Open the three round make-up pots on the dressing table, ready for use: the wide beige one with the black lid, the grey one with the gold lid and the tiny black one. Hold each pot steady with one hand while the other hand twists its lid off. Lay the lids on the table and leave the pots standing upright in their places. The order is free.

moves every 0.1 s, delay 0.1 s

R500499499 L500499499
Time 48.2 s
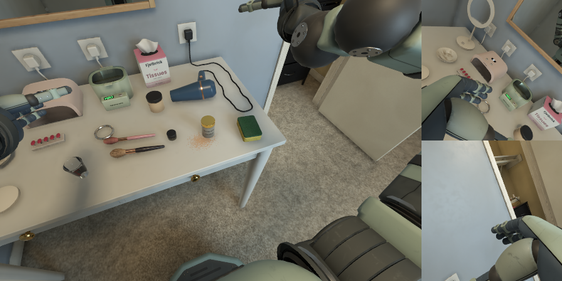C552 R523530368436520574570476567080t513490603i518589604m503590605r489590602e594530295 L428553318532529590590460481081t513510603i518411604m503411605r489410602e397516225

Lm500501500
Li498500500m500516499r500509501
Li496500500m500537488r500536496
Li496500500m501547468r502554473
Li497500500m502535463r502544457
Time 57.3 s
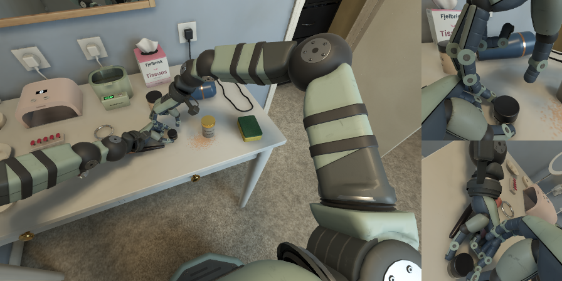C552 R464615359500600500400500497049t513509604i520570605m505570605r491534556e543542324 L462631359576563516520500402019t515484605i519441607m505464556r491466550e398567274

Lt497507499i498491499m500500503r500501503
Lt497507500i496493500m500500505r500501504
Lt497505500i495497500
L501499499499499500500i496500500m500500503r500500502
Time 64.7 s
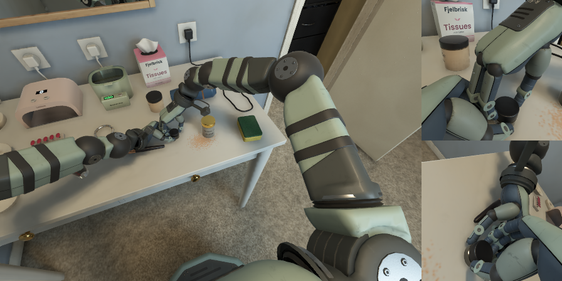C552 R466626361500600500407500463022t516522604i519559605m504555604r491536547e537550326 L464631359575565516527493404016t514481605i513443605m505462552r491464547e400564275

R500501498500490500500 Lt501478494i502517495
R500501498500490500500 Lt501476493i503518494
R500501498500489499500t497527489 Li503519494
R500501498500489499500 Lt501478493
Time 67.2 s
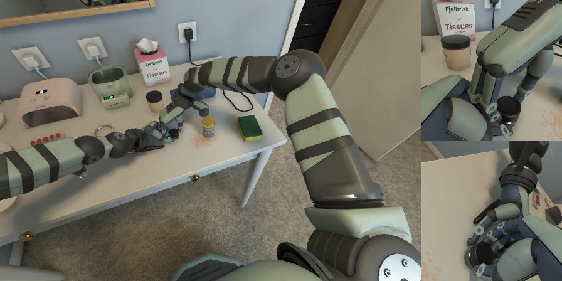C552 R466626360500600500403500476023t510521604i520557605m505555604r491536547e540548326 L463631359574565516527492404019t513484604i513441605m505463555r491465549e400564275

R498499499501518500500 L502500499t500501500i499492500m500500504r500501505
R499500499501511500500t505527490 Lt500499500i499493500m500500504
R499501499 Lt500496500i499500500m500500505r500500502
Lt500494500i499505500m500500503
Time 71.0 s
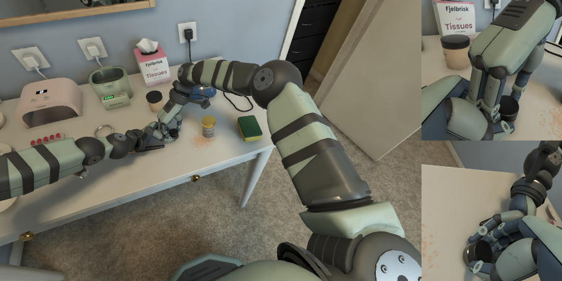C552 R465626361500600501420501441022t516521604i519558605m505553604r491536547e529554326 L463631359575564517528492404015t516480605i513443604m505463552r491464547e400565275

Rt494525491m501496499 L500500499500500500500
hold
hold
Lt500476491
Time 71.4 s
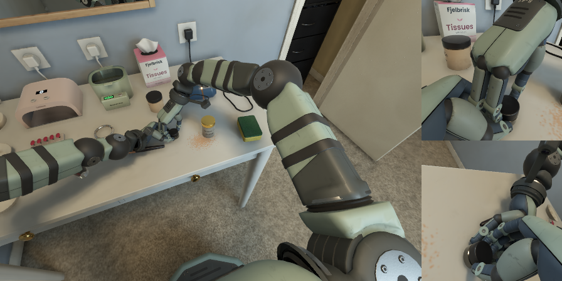C552 R466626361500600501420500440022t513521604i519558605m505554605r491536547e529554326 L463631359575564517528493404013t514478604i512444604m505462552r491464547e399565275

R499502497499498500500
R499502497499501500500 Lt500485496i502512497
R499501496500508500500t497523492i499488496 Lt500498500i500502500
R500500496500512500500t498514496i499492498m500497499 Lt500501500i500499500
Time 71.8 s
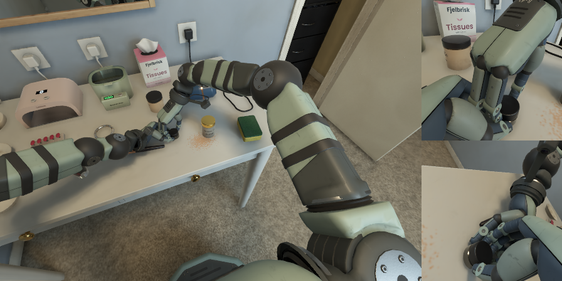C552 R466626360500600500417500445022t511521604i520557605m506554605r491536547e530553326 L463631359575564517528493404014t514480604i512444604m505462552r491464547e400565275

R499499497t501502500i500499500m500499500 Lt500499500
R499500498500502500500t503500500i500501500m499500500
Rt503500500i500502500m500501500 Lt498498500i500497501m500501504r500502504
Rm500502500 Lt499493499i500501501m500501510r500502508
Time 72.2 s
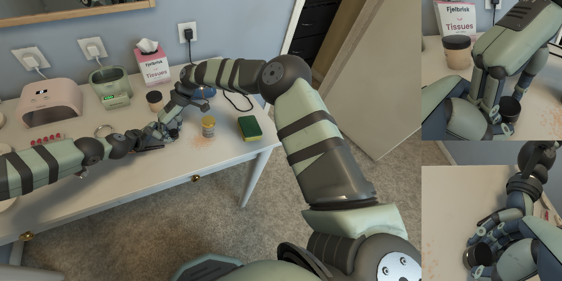C552 R466626360500600500413500451026t512517604i520558605m505554605r491536547e532551326 L463631359575564517528493404016t514482605i513444604m505462553r491464548e400565275

Rt500501499i500502500m500503500 Lt500488498i501505500m500501507r500502505
Rt500498499i500504500m500507500 L502500500t501487497i501508498m500500501r500499500
Rt500498500i500505500m500512501r500499503 Lt501491498i501505499r500500498
Ri500503500m500514501r500498505 Lt501493499i500504499m500500498r500500498
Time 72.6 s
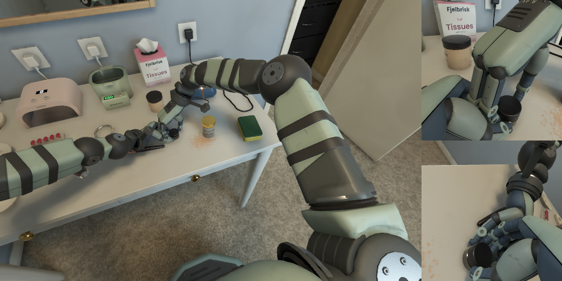C552 R466626360500600500413500451031t512515604i520562605m505555604r491536548e532551326 L463631359575564517528493404012t513479605i513444605m505464557r491465551e400565275

R499499498i500501500m500514501r500498506 Lt501495499i500503500m500499499r500500498
R499499498500503500500t500501500m500514501r500499505 Lt500496499i499502500
R498500498500513500500m500514502 Lt500496499i499501500m500500502r500499500
R498500498500522500500m500514502r500500502 Lt500496500i499500500m500501504r500500502
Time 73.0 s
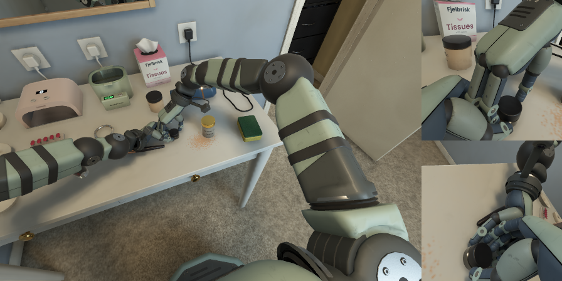C552 R466626360500600500409500458034t512515604i520563605m506560604r492534554e534550326 L462631359575564517528493404014t513480605i513444605m505462555r491465550e399565275

R498500498500528500500m499514502 Lt500496500
R498500499501530500500 Lt500497500i499499500m500501504r500501502
R498500499501529500500m498512502 Lt500497499r500501502
R499500499500523500500t500502500i500498500m499501501 Lm500500502
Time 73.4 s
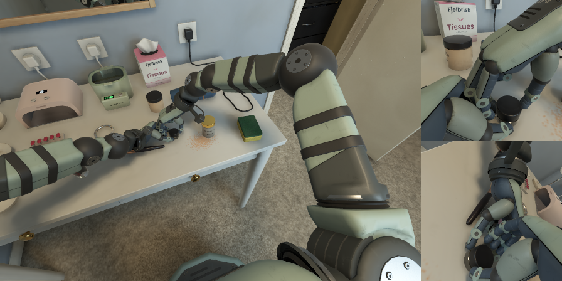C552 R465626360500600500400500498036t512515604i520563605m505566605r492534555e542545325 L462631359575564517528493404014t513480605i513444605m505463560r491466552e399565275

R500500500500512500500t500505500i500496500m500494500
Rt501500500i500496500m500490500 Lr500500501
Rt501499500i500496500m499490500
R500501501500501499500i500496500m499495500
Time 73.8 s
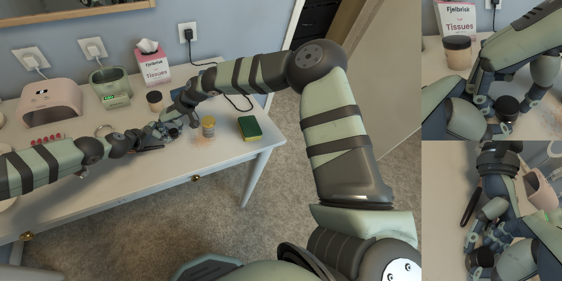C552 R465626360500600500400500509030t512515604i520558605m506557605r492534555e543545325 L463630359575564517528492404014t513479605i512443605m505463561r491466554e400565275

Ri500498500
Rt501513498i499497499m500497498r500500499
Rt502526494i499491497m500491496r500500498
Rt503535488i498486495m499485493r500500497
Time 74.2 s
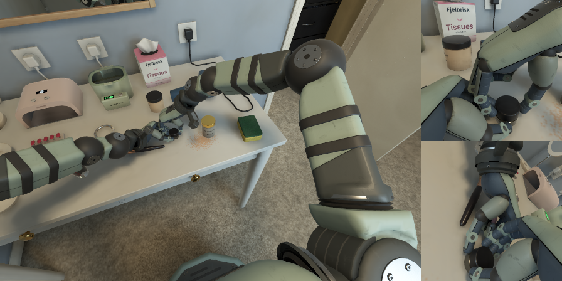C552 R465626360500600500400500509026t513517604i520555605m506555605r492534554e543545325 L463630359575564517528493404014t513479604i512442605m505463561r491466554e400565275

hold
Rt503534487i498485495m499483493r500500498 Li500501500
Rr500500498
Rt503533487r500500498 Lt501497500i500502500
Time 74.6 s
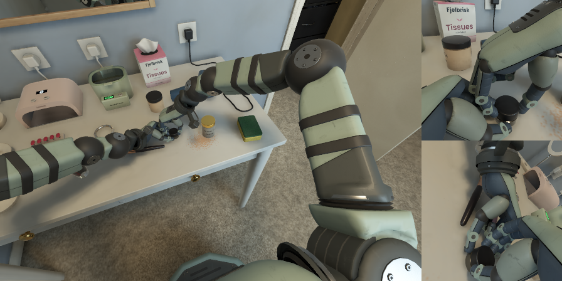C552 R465626360500600500400500509023t513518604i520553604m505555605r492534551e543545325 L463630359575564517528493404014t512479604i513442605m505463561r491466554e400564275

Rt503531489i498488496m499485493r500500498 Lr500500499
Rt502528491i498490497m499487495r500500498 Lm500500499
Rt502526492m499488495r500501498 L500500499t501498500
Rr500501498
Rm500487495
L501500499
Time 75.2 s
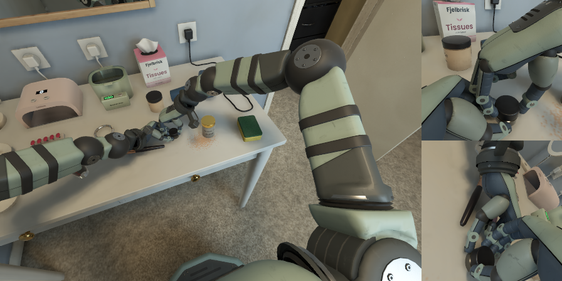C552 R465626360500600500400500509024t513518604i519554605m505555605r492535548e542545325 L463630359575564516528492404013t512478605i513442605m505463560r491466553e400564275

Rt501526492r500501499 L500499499
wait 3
R500501499 Li500502500
R500502499t501524493i499491497m500488495r500501500 L501500499t500499500i500501500
Rt501522493i499492497m500489495 L503501499502501497500t500501500i500499500
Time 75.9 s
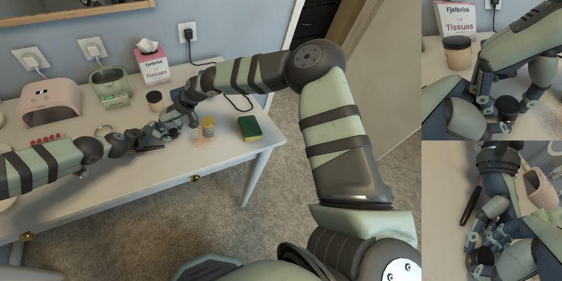C552 R465626360500600500400500509024t513517604i519554605m505555605r491536547e542545325 L463630359575564517528492404014t512478605i512441606m505463560r491466553e400564275

Rt500521495m500489496 L506502500503503494500
Ri499493498m499490496 L507502500504503493500t500501500i500499500
Rt501525493i499492498m499489496 L506502500504502493500t501501500i500499500
Rt501528492i499492498 L505501499t501503500i500498500
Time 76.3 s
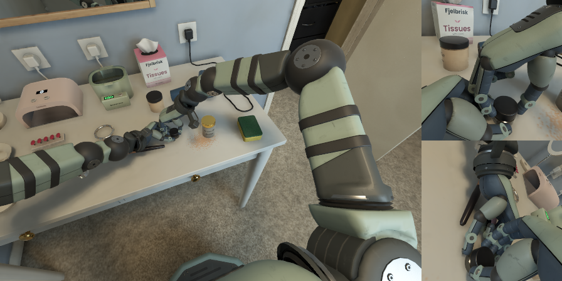C552 R465626360500600500400500510024t513516605i519553604m505554605r491536547e543545325 L464631360581556518524495403017t512480605i512438606m505463560r491466553e398569274

Rt501528491 L504501499501501498500t501505500i500496500
Ri499491497m500489495
Rt502531489i498489496m500487494 Lt500497500i500501500m500500503r500500503
Rt502534487i498487495m499485493 Lt500493500i500502500
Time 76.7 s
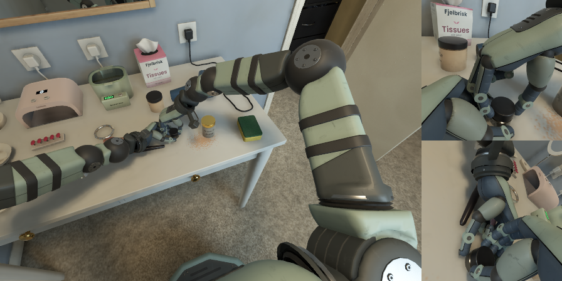C552 R465626360500600500400500510023t513517604i520553605m505554605r491536547e543545325 L465630360582555518524496403022t512484605i512435606m505463560r491467553e398570274

Rt502535486 Li500501500
Rm499484492 Lt500494500m500500501
Lt501493498i501509498r500499500
Lt502481493i503523494m500500498r500499499
Lt504469487i505532488m500500497r500500497
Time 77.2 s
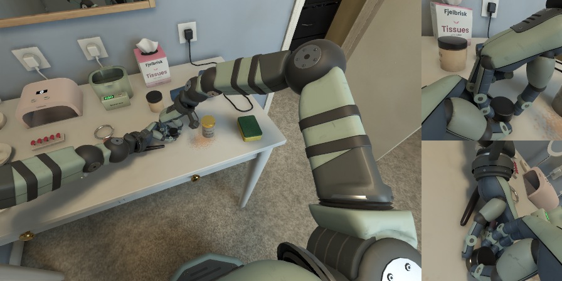C552 R465626360500600501400500509023t513518604i520552604m503554605r491536547e543545325 L465630360582555517524496403015t512478604i512438605m505463562r491466554e398570275

Lt504466485i505533487
Lt505467485m500500497r501500498
Lr501500498
Lm500500497r500500498
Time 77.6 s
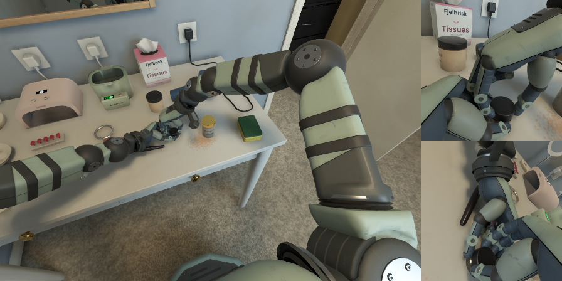C552 R465626360500600501400500509022t513518604i520552604m503554605r491536547e543545325 L464630360582555517523496403014t512477604i514439605m505463558r492466552e398570274

Lr500500498
hold
R500502499 L502501498500500500500m500500498r500499498
R500503499499497500500
R500504499499494500500
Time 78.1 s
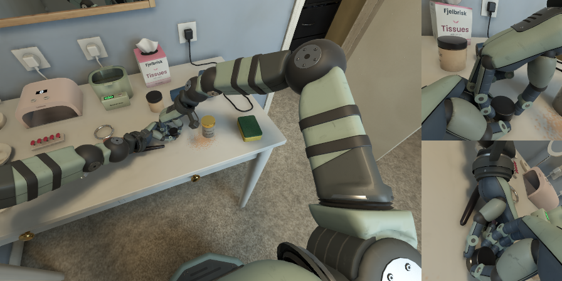C552 R465626360500600501400500509022t513518604i519552604m503554605r491536547e543545325 L464631360582555517523495403013t512477604i514439605m505463556r491466549e398570274

R500504499500492500500 Lm500500498r500499498
R500504499500489499500
R500504498499487499500t499534487
R500504498499486499500
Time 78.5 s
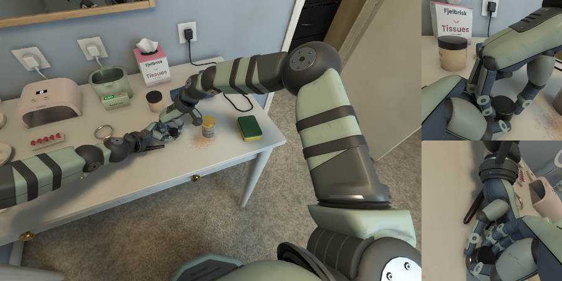C552 R465626360500600501400500496022t515518604i520552604m503553604r491536547e541546325 L464631360582555517524496403013t513477604i514439605m505463554r491465547e398570274

R500503498499485500500
R500503498500484500500
R500503498500484500500t495534486m502486494
R500503497500483499500
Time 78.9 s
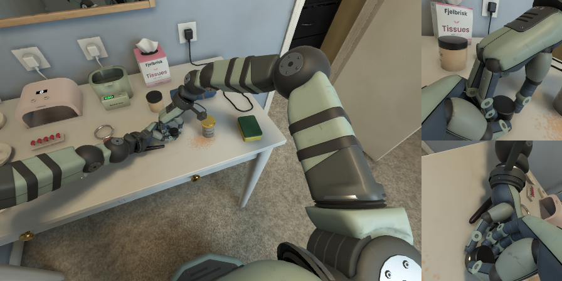C552 R465626361500600501404500473021t519519604i519553604m503552604r491536547e537548326 L464631360582555518524496403013t514477604i514439605m505463553r491465547e398570274

R500503497500482499500t491533486m502487494
R500504497499481500500
R500504497499481500500
R500504497500483500500t490534485m500487494
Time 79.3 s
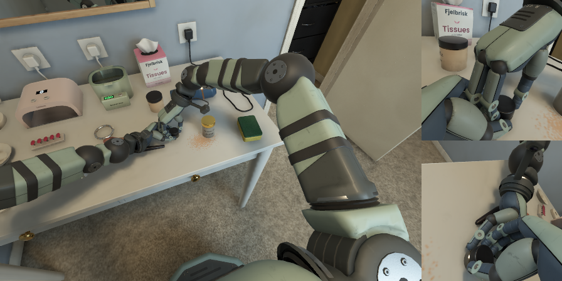C552 R465626361500600500412500453022t518518604i520553604m505552604r491536547e533551326 L464631360581555518524496403013t515477604i514439605m505463553r491465547e398570274

R499504497500489499500
hold
L503500499
R499505498500498500500
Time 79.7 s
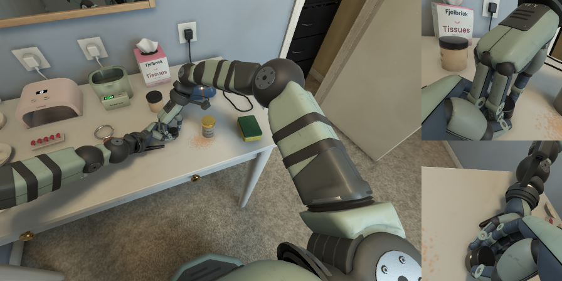C552 R466626360500600500418500443022t512518604i520552604m505554605r491536547e530553326 L464631360582555518524496403013t515476604i514438605m505463552r491465547e398570274

hold
R499504498500499500500t497531488i499490496m500487494 Lt502472488i503531488m500499500r500499500
R499503498500503500500t496527491i499492498m500489496 Lt501476491i502527491
R499501498500506499500t497520495i499495499m500492497 Lt501479492i502524492
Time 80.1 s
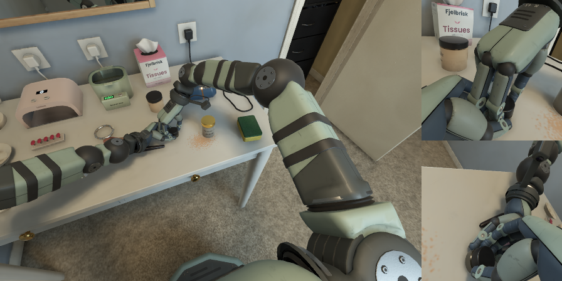C552 R466626360500600500417500445023t511518604i520552604m506554605r491536547e530553326 L464631360582555518524496403013t515476604i513438605m505463552r491464547e398570274

R499501498500504499500t499507499i499499500m500497499 Lt500481494i502522494
Rt502500500i500501500m499500500 Lt499483495i503520495
Lt499484495i503519495
Rt501501500i500502500m500502500 Lt499485495
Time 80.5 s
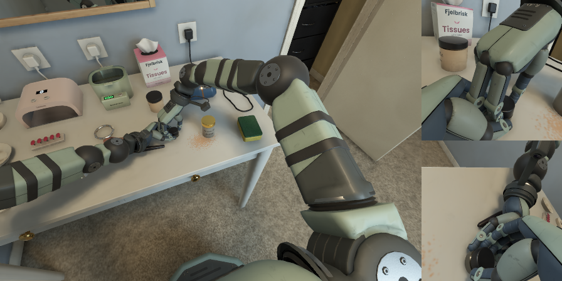C552 R466626360500600500415500448026t512514604i520552604m505554605r491536547e531552326 L464631360582554518524496403014t515477604i513438605m505462552r491464547e398570274

Rt500501499i500502500 Li502518496
Rt499499499i500505500m500505500 Lt499485496i501517496
Rt499498499i500509500m500510500r500499502 Lt499486496
Rt499500500i500511501m500512501r500498505
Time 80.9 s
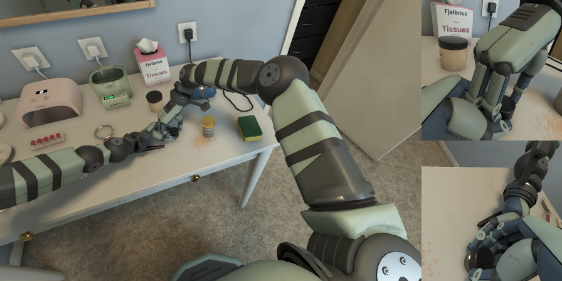C552 R466626360500600500415500448030t512513604i520556604m505555604r492536547e531552326 L464631360582555518524496403015t514477604i513438605m505462551r491464547e398570274

Rt501502500i500510501m499513501r500498506
R499500498500501500500t501503501i500508501m499513502r500499505
R498497498500505500500i500506501m499513502r500499504 Li502516496
R498493498500510500500m499513502
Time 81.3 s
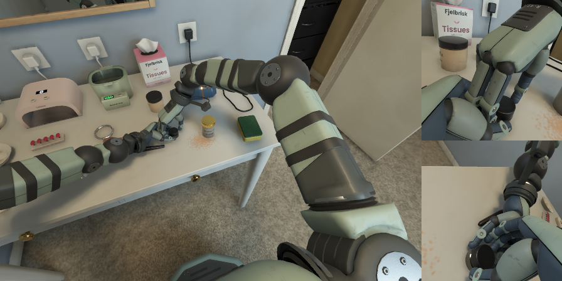C552 R466626360500600500413500450035t512515604i520566605m505560604r492534554e532551326 L464631359582554518524496403015t513478604i513438605m505462551r491464547e398570274

R498488497500520500500i500501500
R499485498500529500500i500496500m500511502
R500484498500536500500i500495500e524481496
R500485499500540500500m501500500e521483495
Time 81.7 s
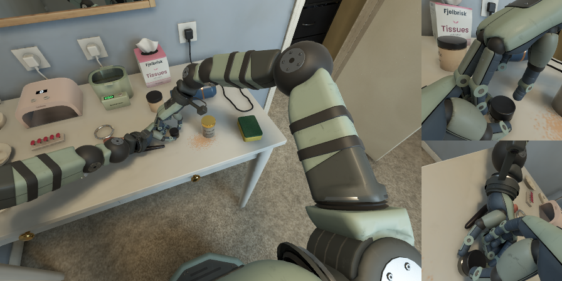C552 R465620360500600500401500487039t512515605i520565606m505570606r492533555e541543324 L465631359582555517523496403015t513478604i513438605m505462552r491464547e398570274

R500488500500538500500m500497500e514485494
R500492500501533500500m500496500e506489495
R500495500501520500500m500494499
R500498499500507500500m500495499
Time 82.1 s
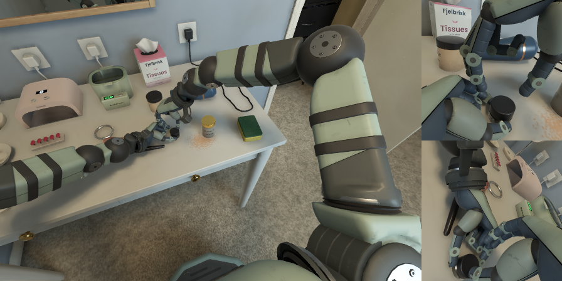C552 R465617360500600500405500532036t512515605i520563606m505566606r492533555e545538322 L465631359582555517523496403015t513478604i513438605m505462552r491464547e399570275

hold
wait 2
Rt500498501i499504501m500496498
Rt500490501i498512501m499484489
Rt500481500i496520500m499477476
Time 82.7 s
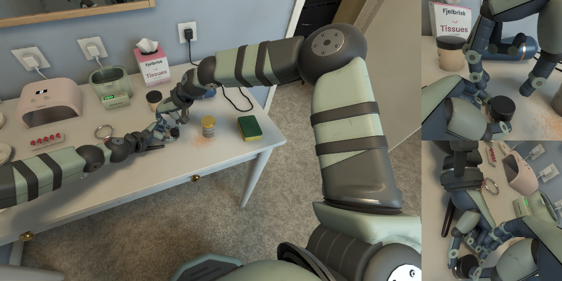C552 R465617360500600500406500533036t512514605i519565606m505560604r492533555e545538322 L465631359582555517523496403015t513478604i513438605m505462552r491464547e399570274

Rt500478498i495520498m500479464
Rt500483498i495514497m501489473
Rm501499485
R500499500i497509497m500500493
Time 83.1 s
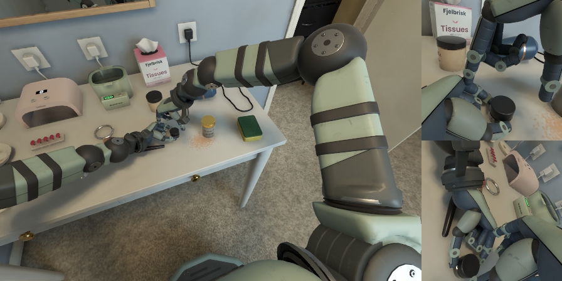C552 R465617360500600500406500533055t512492604i515582606m505536568r492533555e545538322 L465631360582555517523496403015t513478604i513438605m505462552r491464547e398570274

Ri498510497
Ri497510496
Ri497511496
Ri497511495 Lt502485496
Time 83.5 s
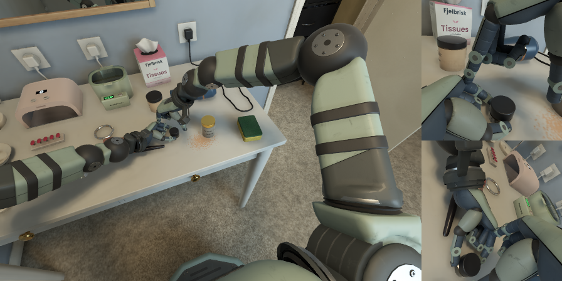C552 R466617360500600499405501533058t512490603i513585605m505537563r492533555e545538322 L465631360582555517523495403015t513478604i513438605m505462552r491464547e398570274

Ri498511495
Ri498512495
hold
hold
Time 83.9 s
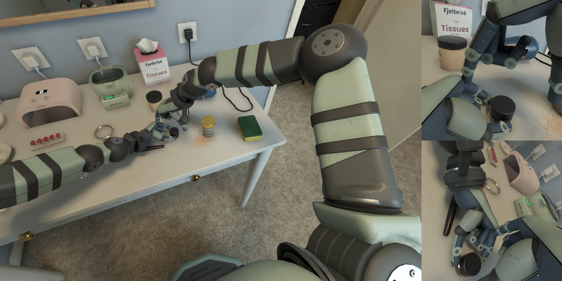C552 R466617360500600499405501533059t512490603i513587604m505537563r492533555e545538322 L464631360582555517523495403015t514478604i513439605m505462552r491464547e398570274

Ri498511495
Ri498511494
hold
Ri498511494
Ri498509496
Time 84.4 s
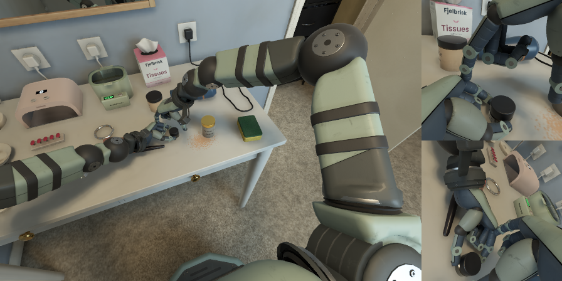C552 R466617360500600500405500533060t512490603i512589602m505537563r492533555e545538322 L464631360582554517523495403015t514478604i513439605m505462552r491464547e398570274

Ri499505498
Ri501497502
Ri501494504
Ri501494504
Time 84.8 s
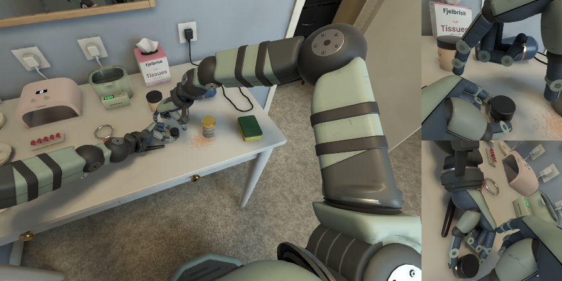C552 R465617360500600500406500533063t512490603i511594601m505537563r492533555e545538322 L465631359582555517523496403015t514478604i513439605m505462552r491464547e399570274

Ri502494503
Ri502494502
Rt500506501i501494502
Rt500510502i500493503
Rt500512501i500491502
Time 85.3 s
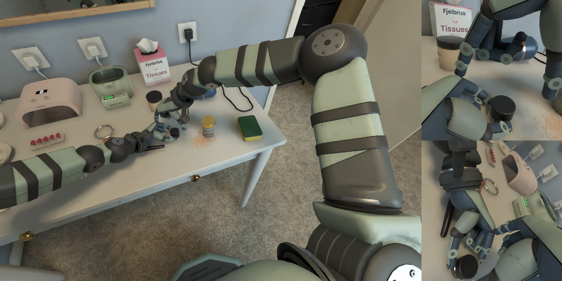C552 R465616360500600500406500533058t512493604i512590603m505537563r492533555e545538322 L465631359582555517523496403015t514478604i513439605m505462552r491464547e399570274

Rt500512500i501488502
Rt500510500i501486502
Rt500504500i501487501
Rt500503500i500494500
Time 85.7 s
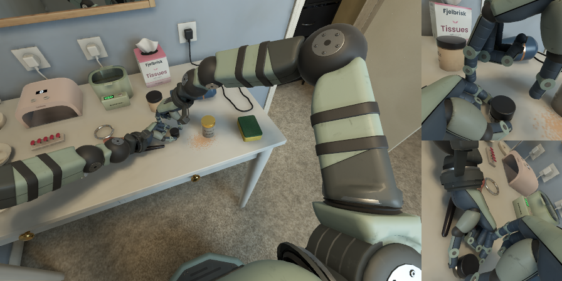C552 R465617360500600500406500533036t512507604i512575606m505537563r492533555e545538322 L465631359582555517523496403015t514478604i513439605m505462552r491464547e398570274

Rt500501500i500496500
Rt501507500i501499500m500500499
R501501501t501500500
R502505501t500502500i500496500
R503509502t500503500i500495500
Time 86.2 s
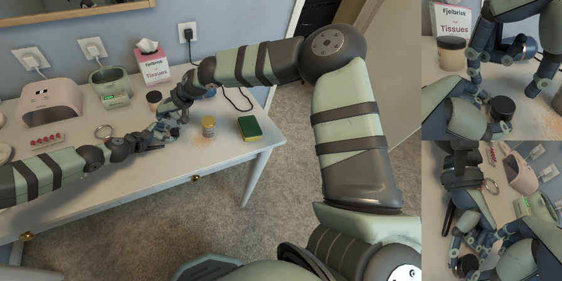C552 R465617360500600500406500533031t513510605i513571605m505537562r492533555e545538322 L465631359582555517523496403015t514478604i513439605m505462552r491464547e399570274

R504512503501501500500i500495500
R504513503t500501500i500498500
R503514501t500507499i501492499r500500499
R501511500t499500500i500499500r500501500
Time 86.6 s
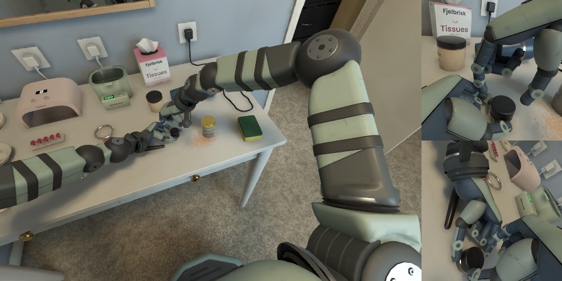C552 R467622361500600500406500534026t513513605i513566605m505537562r492533555e545540323 L465631359582555517523496403015t514478604i513439605m505462552r491464547e399570274

R500508500t500501500i500498500
R500504499t500507499i500493499m500500499r500500499
Rt500502500i500498500m500500501r500500501
Rt500504500i500496500m500500501
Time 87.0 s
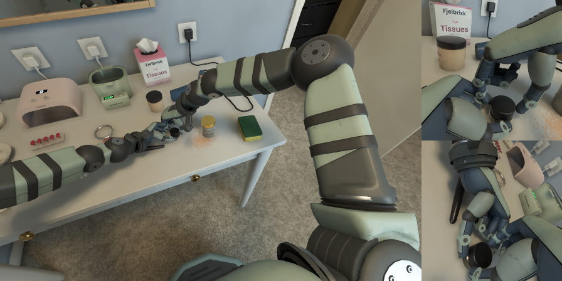C552 R467626362500600501406500534018t513517604i513560605m505537561r492534555e544543324 L465631359582555517523496403015t514478604i513439605m505462552r491464547e399570274

Rt500498500i500497500r500500501
Rt500498500
Rt500502500i500499500
Rt501511498i501492498m500500498r500500498
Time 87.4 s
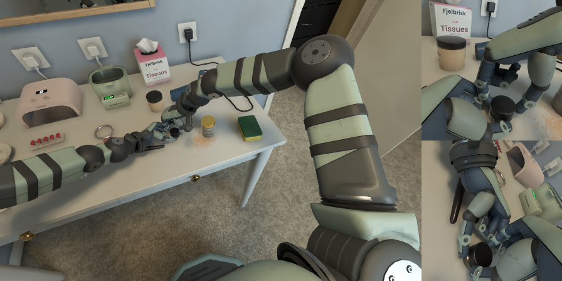C552 R467626362500600501406500534018t513516604i513558605m505536562r492534556e544542324 L465631359582555517523496403015t514478604i513439605m505462552r491464547e399570274

Rt501518496i501485496m500500497
Rt501520495i502482494r500500497
R500500499500499500500i502482494m500500497
R500499499500493500500t502519495i503482494r500500498
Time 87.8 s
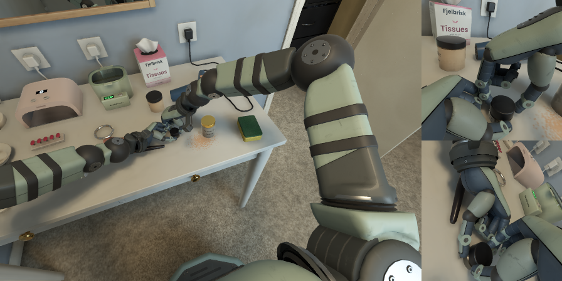C552 R467626361500600500406500534015t512519604i513557605m505536560r492534553e544543324 L465631359582555517523496403015t514478604i513439605m505462552r491464547e399570274

R500499500500485500500m500500497r500500498
R501499500500478500500r500500498
R501499499500474500500
R501500499500470500500m500500498r500500498
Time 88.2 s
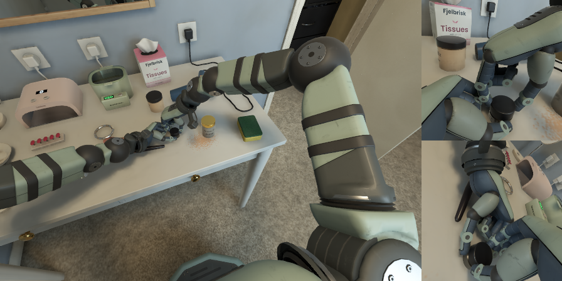C552 R467626362500600500401500510014t513519604i513557605m505537556r492534551e543545325 L465631359582555517523496403015t514478604i513439605m505462552r491464547e398570274

R501500499500468500500
R501499499500468500500
R501499499500468500500t500519495m500501498r500501498 Lt499484495i501515497
R501500499500472500500
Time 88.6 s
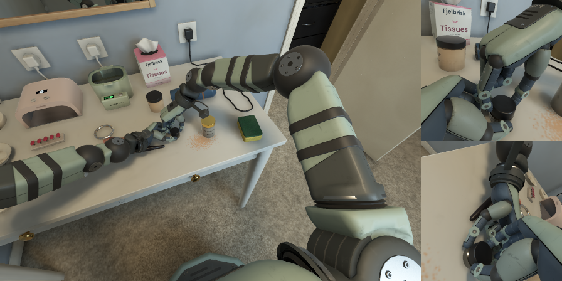C552 R467626361500600501406500465014t514520604i513557605m505537555r492534549e535550326 L465631359582555517523496403015t515478604i513439605m505462552r491464547e399570274

R501500499500476500500
R501499499500485500500
Rt500518495r500501499
hold
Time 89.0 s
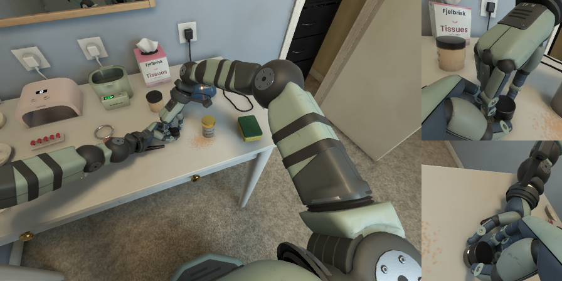C552 R467626361499600500421500439015t513520604i513558605m505538553r492535547e529554326 L465630359582555517523496403015t514478604i512438605m505462552r491464547e399570274

hold
Rt500510498i501489498
Rt500501500i500499500
Rt500499500i500501500
